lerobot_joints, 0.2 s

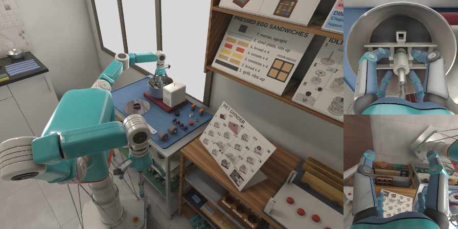R joints 9 147 9 108 -31 86 109, 315 -367 395, 0 0 -100, 0 100 0, 126, tips 0 -73 123, 72 0 123, 0 72 123, -72 0 123. L joints 54 92 -60 60 -77 86 -26, 399 689 142, -2 -4 -100, 99 -13 -1, 60, tips 0 37 123, 37 0 123, 0 -37 123, -37 0 123. Torso joints 420. Base. Camera 384 -833 1035, 5 78 -63, 100 -7 0
{"right_j1.pos": 8.5, "right_j2.pos": 146.9, "right_j3.pos": 9.0, "right_j4.pos": 107.6, "right_j5.pos": -31.2, "right_j6.pos": 86.2, "right_j7.pos": 109.3, "right_grip.pos": 100, "right_thumb_x.pos": 0.0, "right_thumb_y.pos": -72.6, "right_thumb_z.pos": 123.2, "right_index_x.pos": 72.4, "right_index_y.pos": 0.0, "right_index_z.pos": 123.3, "right_middle_x.pos": 0.0, "right_middle_y.pos": 72.4, "right_middle_z.pos": 123.3, "right_ring_x.pos": -72.4, "right_ring_y.pos": 0.0, "right_ring_z.pos": 123.3, "left_j1.pos": 53.5, "left_j2.pos": 91.6, "left_j3.pos": -59.9, "left_j4.pos": 59.6, "left_j5.pos": -76.5, "left_j6.pos": 86.0, "left_j7.pos": -26.3, "left_grip.pos": 48, "left_thumb_x.pos": 0.0, "left_thumb_y.pos": 36.8, "left_thumb_z.pos": 122.9, "left_index_x.pos": 36.5, "left_index_y.pos": 0.0, "left_index_z.pos": 123.4, "left_middle_x.pos": 0.0, "left_middle_y.pos": -36.8, "left_middle_z.pos": 123.4, "left_ring_x.pos": -36.6, "left_ring_y.pos": 0.0, "left_ring_z.pos": 123.2, "t1.pos": 420.2, "forward.pos": 0.0, "left.pos": 0.0, "turn_left.pos": 0.0}

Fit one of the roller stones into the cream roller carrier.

{"right_j1.pos": 8.5, "right_j2.pos": 146.9, "right_j3.pos": 9.0, "right_j4.pos": 107.6, "right_j5.pos": -31.2, "right_j6.pos": 86.2, "right_j7.pos": 109.3, "right_grip.pos": 100, "right_thumb_x.pos": 0.0, "right_thumb_y.pos": -72.5, "right_thumb_z.pos": 123.2, "right_index_x.pos": 72.3, "right_index_y.pos": 0.0, "right_index_z.pos": 123.3, "right_middle_x.pos": 0.0, "right_middle_y.pos": 72.3, "right_middle_z.pos": 123.3, "right_ring_x.pos": -72.3, "right_ring_y.pos": 0.0, "right_ring_z.pos": 123.3, "left_j1.pos": 54.2, "left_j2.pos": 91.8, "left_j3.pos": -59.8, "left_j4.pos": 59.4, "left_j5.pos": -76.8, "left_j6.pos": 86.8, "left_j7.pos": -26.3, "left_grip.pos": 48, "left_thumb_x.pos": 0.0, "left_thumb_y.pos": 36.9, "left_thumb_z.pos": 122.9, "left_index_x.pos": 36.2, "left_index_y.pos": 0.0, "left_index_z.pos": 123.6, "left_middle_x.pos": 0.0, "left_middle_y.pos": -37.4, "left_middle_z.pos": 123.3, "left_ring_x.pos": -36.7, "left_ring_y.pos": 0.0, "left_ring_z.pos": 123.5, "t1.pos": 420.2, "forward.pos": 0.0, "left.pos": 0.0, "turn_left.pos": 0.0}
